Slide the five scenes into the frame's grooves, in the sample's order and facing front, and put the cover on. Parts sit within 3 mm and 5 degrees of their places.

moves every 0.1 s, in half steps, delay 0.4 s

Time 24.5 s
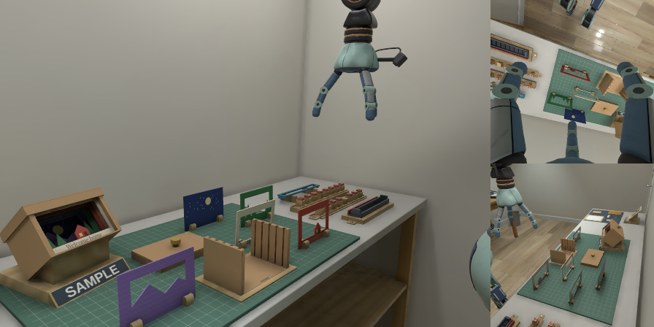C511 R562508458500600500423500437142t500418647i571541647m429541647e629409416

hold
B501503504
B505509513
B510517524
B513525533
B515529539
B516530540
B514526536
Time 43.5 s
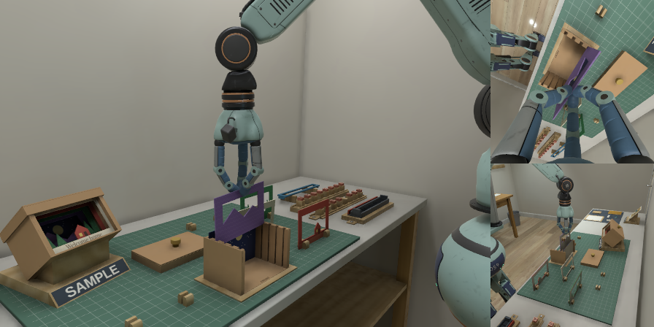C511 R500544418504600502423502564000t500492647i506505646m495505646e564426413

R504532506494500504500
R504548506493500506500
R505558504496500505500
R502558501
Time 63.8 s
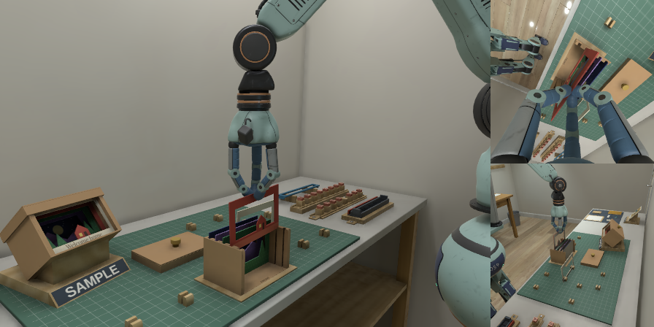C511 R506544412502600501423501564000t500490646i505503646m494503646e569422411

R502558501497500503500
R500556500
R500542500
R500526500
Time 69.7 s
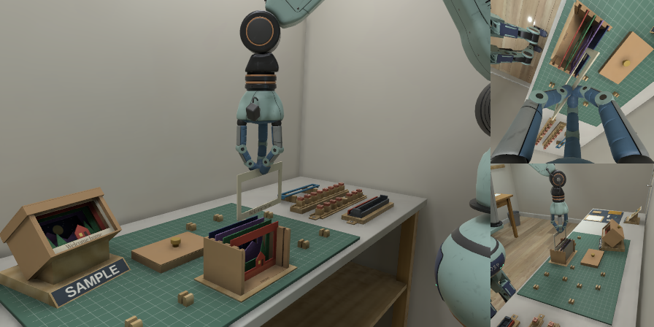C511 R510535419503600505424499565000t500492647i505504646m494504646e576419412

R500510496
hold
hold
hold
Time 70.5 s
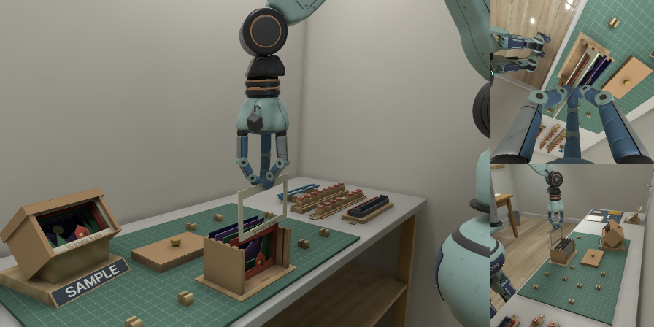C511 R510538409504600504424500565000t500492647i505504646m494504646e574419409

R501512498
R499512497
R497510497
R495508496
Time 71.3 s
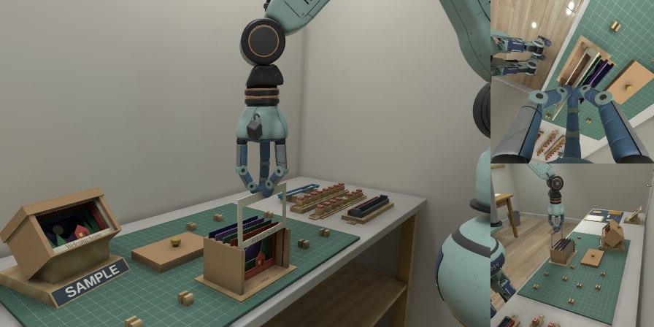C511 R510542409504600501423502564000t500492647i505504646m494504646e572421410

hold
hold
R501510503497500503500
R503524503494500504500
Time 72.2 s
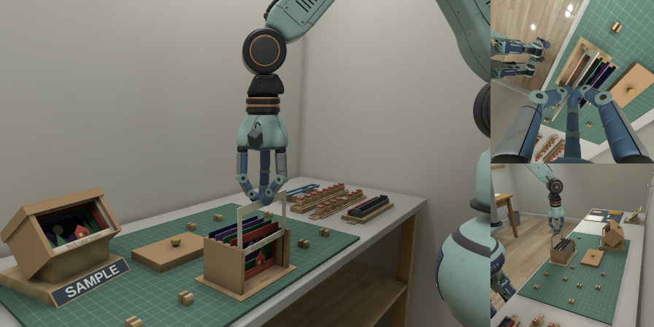C511 R510547409502600498423502564000t500492647i505504646m494504646e569423411

R500526500
R500512500
hold
hold
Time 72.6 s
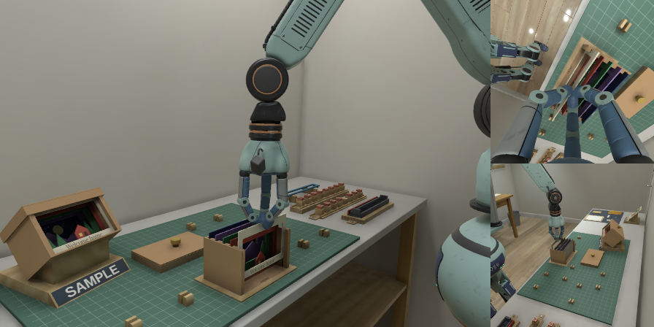C511 R511559410500600496423503564000t500492647i505504646m494504646e562427413

R501500498t500510494i488492492m512493492
R503498499t500504499i496497498m504497498
R503492499t500499500i501500500m499500500
R501484498t500497500i503502500m497501500
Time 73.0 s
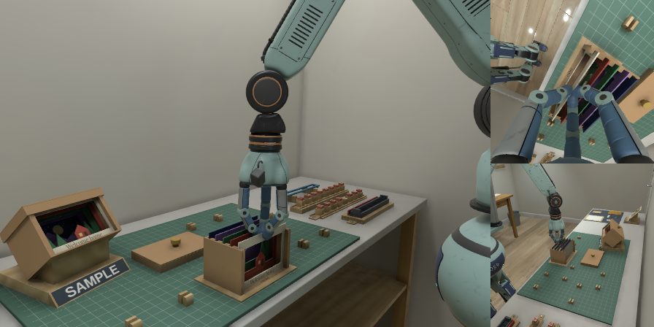C511 R511562410500600496423503564000t500492647i505504646m494504646e561428413

R499474497t500495499i504502499m496502499
R495468502t500484499i514507500m486508500
R473472517t500481499i519510500m479511499
R449482533t500485500i516508501m484508500
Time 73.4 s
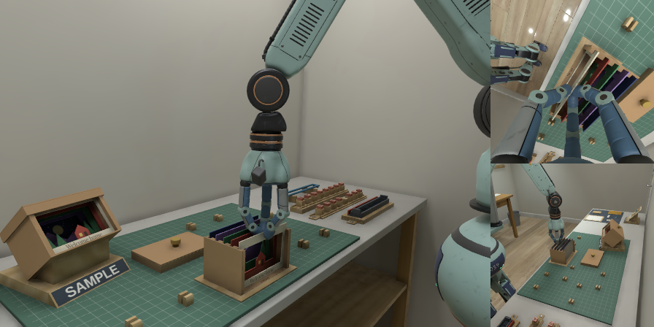C511 R511559410500600496423502564005t500489647i507506646m492506647e562427413

R429492544t500493500m491504500
R418498550503500499500
R415500553
R415500553504500502500m500500501
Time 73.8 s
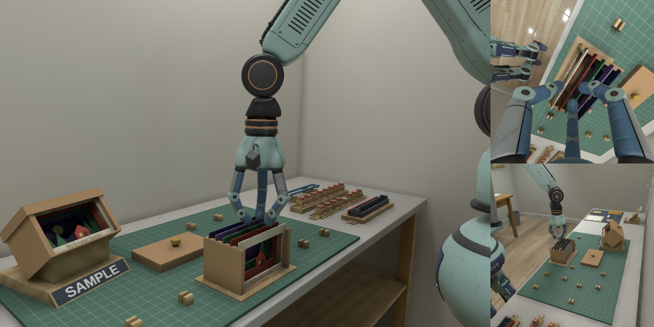C511 R503554414500600496423503564042t500470646i524514647m474515646e563427414

R414500555
R417504554504502502500m501500500
R423516550
R433532541504500502500
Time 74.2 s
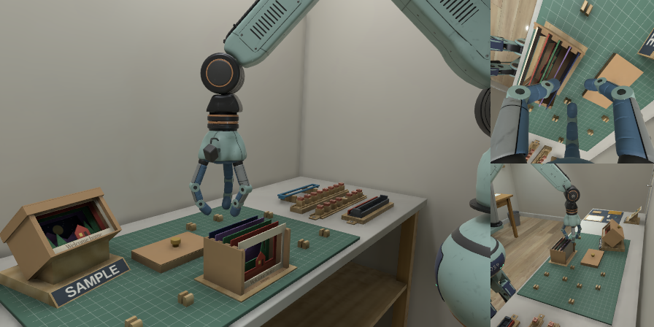C511 R486554424500600497423502564045t500469647i526515647m473515646e553436418

R451552529
R471566518
R485558509
R495538502
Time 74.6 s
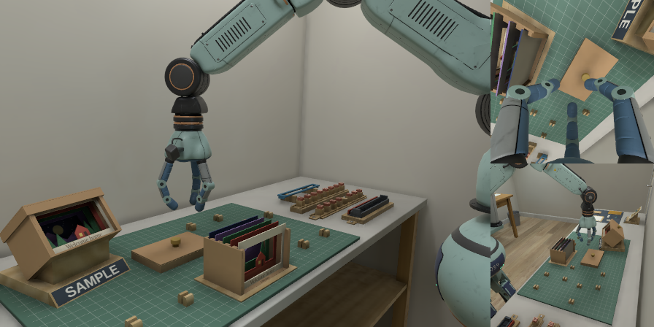C511 R469557435500600499424501565045t500469647i526515647m474515647e542450422

R501518498
hold
hold
R500500500
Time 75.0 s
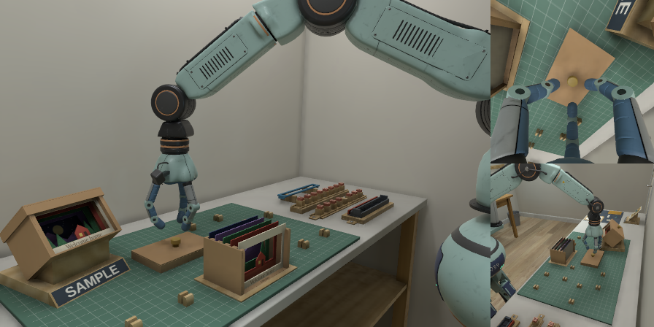C511 R465570437500600499424500565045t500469647i526515647m474515647e537459424

R500502500t500505500i495497500m504497500
R500510500
R500520500501500498500t500505500m504497500
R500526500t500505500i495497500m504498500
R500528500t500505500i495497500m504498500
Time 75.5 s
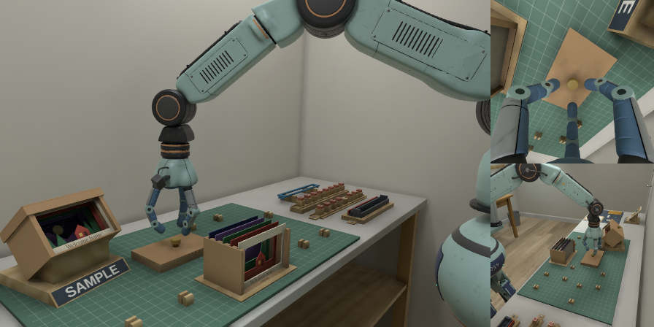C511 R465570437500600500424500565044t500470647i526515647m474515647e537459424

R500522500t500505500i495497500m504498500
R500512500t500505500i495497500m504498500
R500506500t500505500i495497500m504498500
Rt500505500i495497500m504498500
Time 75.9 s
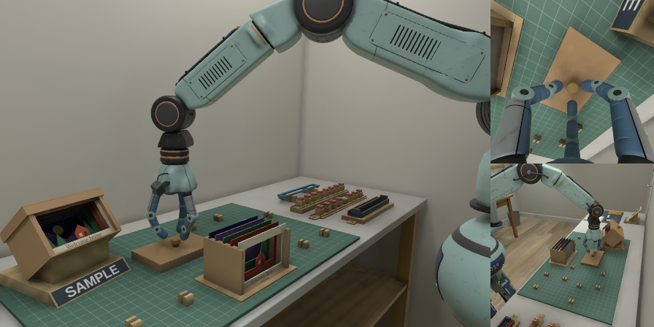C511 R465575437501600500424501565030t500477647i519511647m480512647e535463424

Rt500505500i500500499m504497500
Rt500499500m504497500
Rt500503499i495497498m503498499
Rt500508496i488493495m508495495
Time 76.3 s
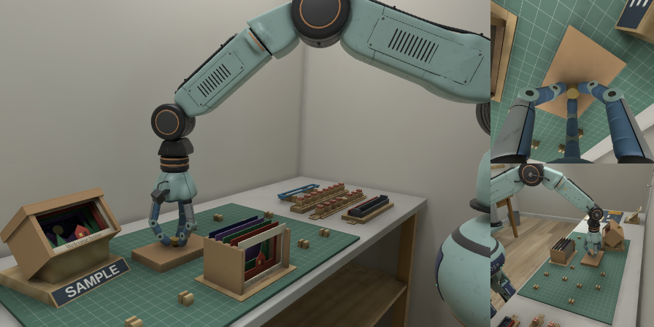C511 R465577437500600500424500565019t500483647i515509647m484509647e535464424

Rt500511495i485491493m511494493
R500498500
R500486500i488492494
R500470500
R503448497
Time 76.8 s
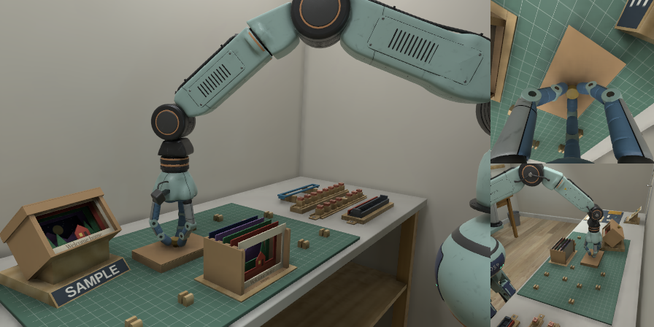C511 R465577437500600500424500565016t500484647i514508647m486508646e535464424

R509428495
R520416489
R532414481
R549426471t500510495i487492493m511494494
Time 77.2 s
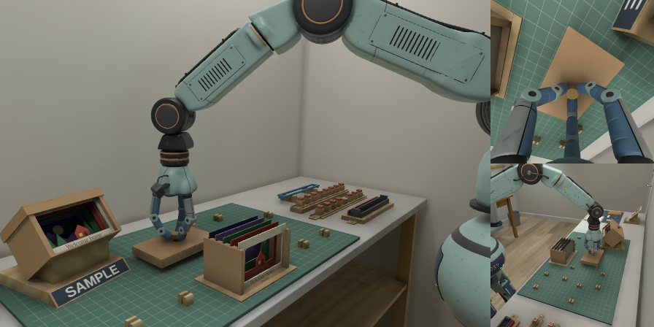C511 R465570437500600500424500565016t500484647i514508647m486508646e537460423

R563444464t500512495i485491492m513493493
R573464457t500510495i487492493m511494494
R581480452t500511495i485491492m513493493
R584494451t500513494i484490491m515492492
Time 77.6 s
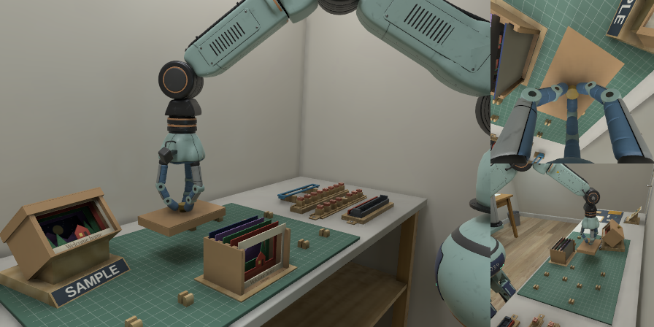C511 R474551432500600500424500565016t500484646i514508647m486508646e546444421

R584500451i483489490m515491491
R577506457t500511495i485491492m513493493
R568512462t500512494i484490491m515492492
R543518475t500511495i486491492m513493493
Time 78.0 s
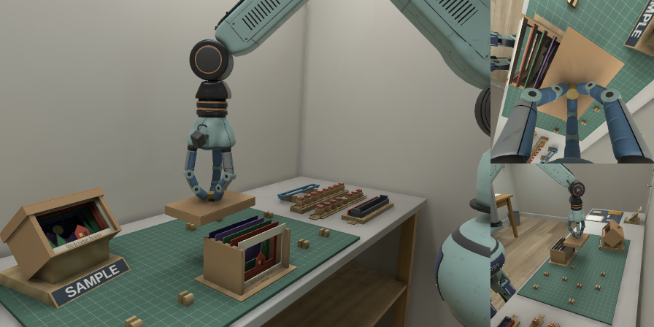C511 R490548423500600500424500565016t500484646i513508647m486508646e558431416

R521520487t500509496i488492494m511494495
R509514495
Ri488492493m511494494
R500500500
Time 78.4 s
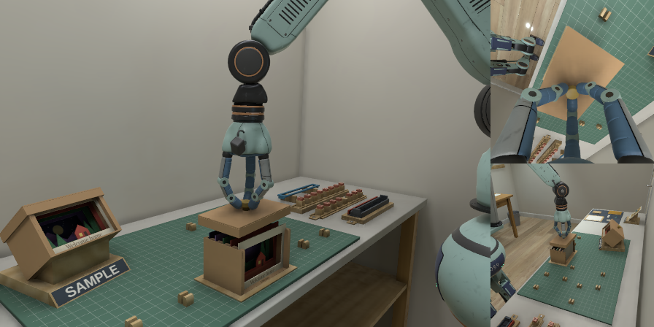C511 R505551415500600500424500565016t500484646i513508647m486508646e565425413

hold
R497500501499500502500
R497504501501502509500
R497508503503502514500
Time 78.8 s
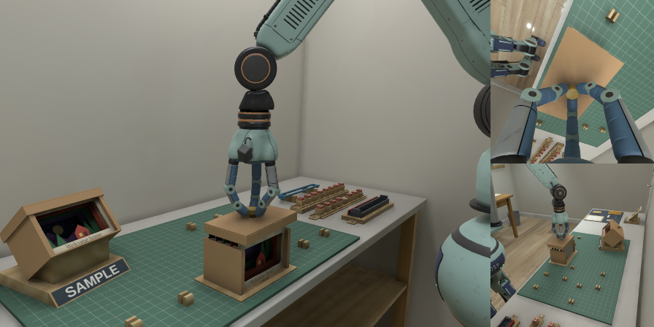C511 R506552414500600500424500565016t500484647i514508647m486508646e565425413

R499510502503500512500
R500510500503500508500
R501510498503500503500
R500510500
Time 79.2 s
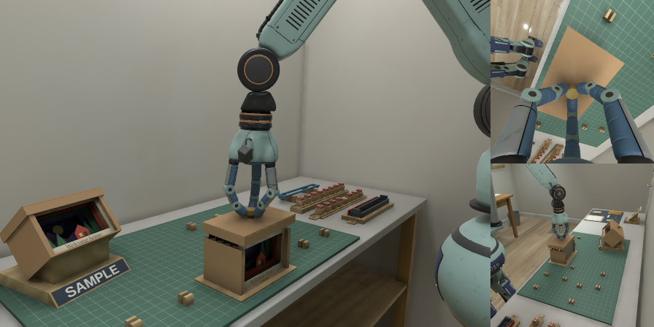C511 R505553415494600501425494565016t500484647i514508647m486508646e566425413

R499508502
R497506503
R496506505497500497500
R496506505494500493500
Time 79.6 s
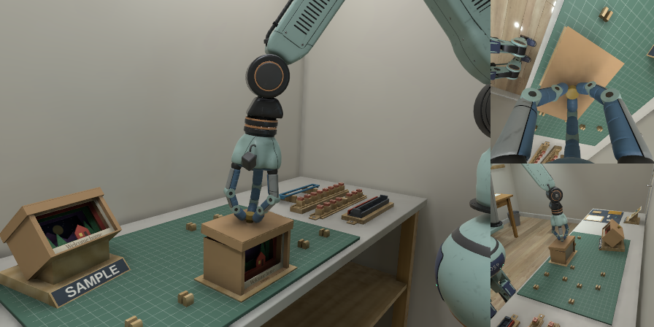C511 R505555415491600503425492565016t500484647i514508647m486508646e565425413

R497506503494500493500
R497506501495500496500
R498502499497500497500
Rt500510495i487492493
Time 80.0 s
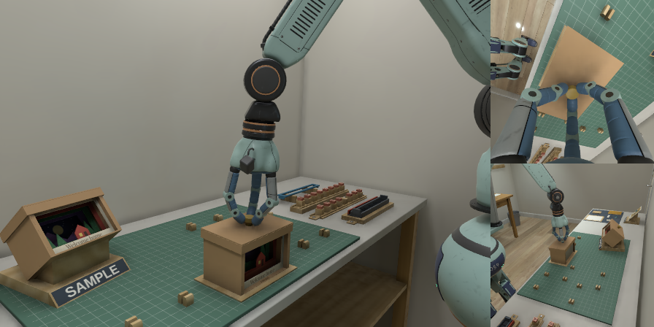C511 R504557416494600500424496565016t500484647i514508647m486508646e563427414

Ri488492493
hold
R500502500t500507497i491494496m508495496
Rt500502499i497498499m503498499
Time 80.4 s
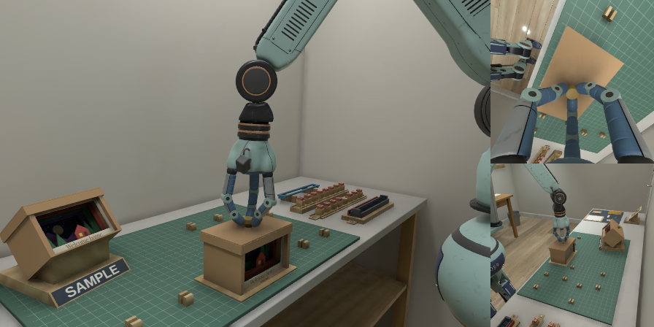C511 R504557416496600498424499565017t500483647i514508647m485508647e562428414

Rt500499500i501501500m499501500
Rt500497500i503502500m497502500
Rt500495500i504502500m496503500
R500498500t500483500i516509499m485509500
R500490500t500477500i521512499m480511500
R502478501t500482500i517510500m484509500
R502468501
R506452496i503502500
R511438489
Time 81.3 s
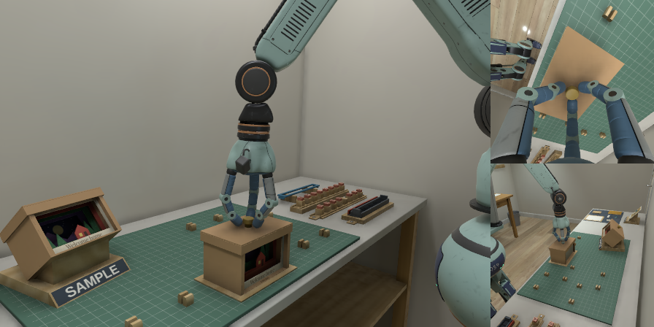C511 R504557415496600498424499565038t500472647i523513647m477514647e562427414

R527434477
R542438463
R546448459
R542460463
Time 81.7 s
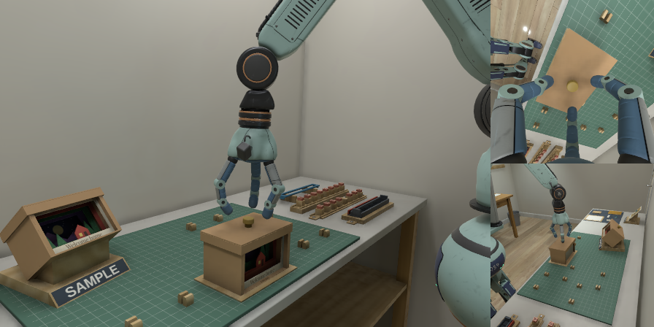C511 R505548415496600498424498565066t500459647i535521647m465520647e570422413

R531472474
R520482483
R510492491
hold
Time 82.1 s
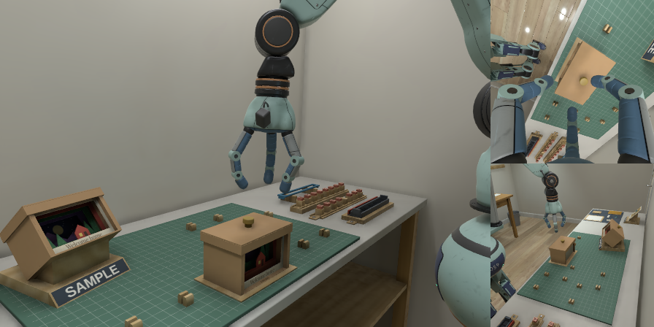C511 R514536408496600498424498565067t500459647i536521647m464521647e583415410

hold
hold
hold
hold
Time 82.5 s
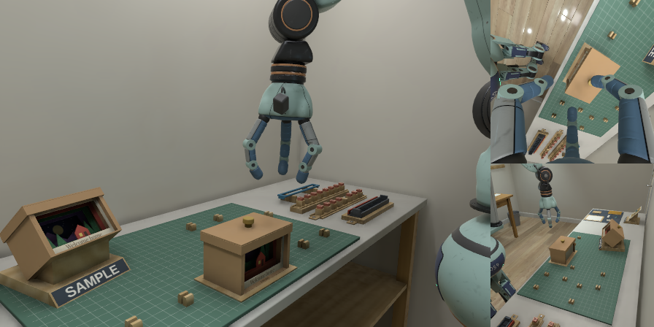C511 R517532404496600498424498565067t500459647i536521647m464521647e587414409

hold
hold
hold
hold
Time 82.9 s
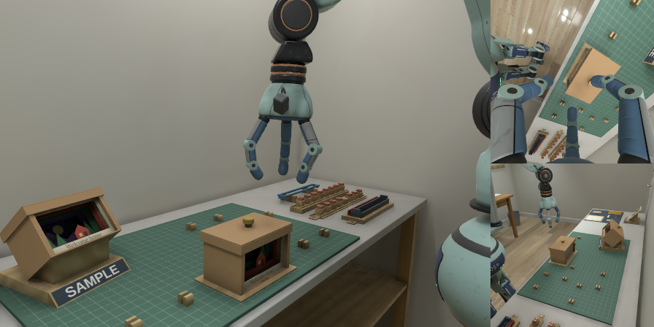C511 R517532404496600498424499565067t500459647i536521647m464521647e586414409

hold
hold
hold
hold
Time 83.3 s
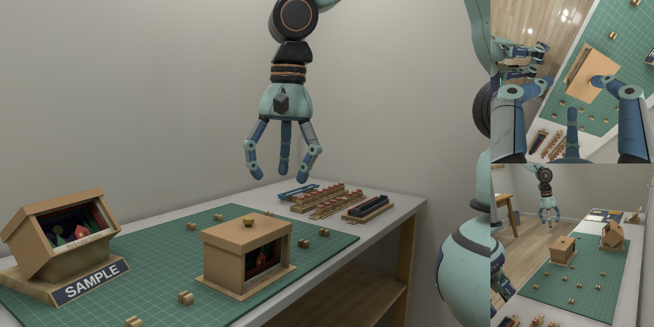C511 R517532404496600498424499565067t500459647i536521647m464521647e586414409

hold
hold
hold
hold
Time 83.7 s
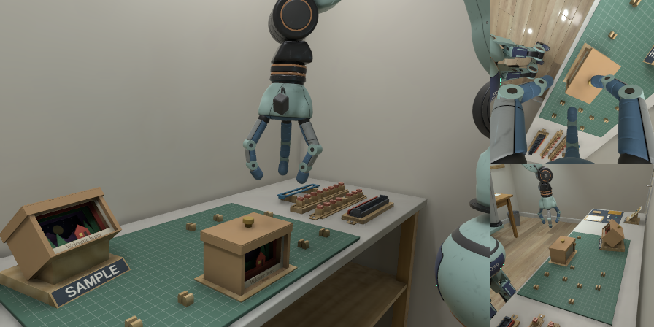C511 R517532404496600498424499565067t500459647i536521647m464521647e586414409

done
